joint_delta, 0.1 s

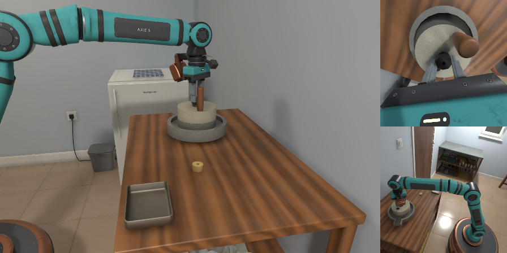R joints -4 23 73 0 84 -119, 883 53 938, 0 0 -100, -84 -54 0, 34. Camera 537 -803 1185, 32 87 -37, 94 -35 -1

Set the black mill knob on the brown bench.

R500500497500503195466
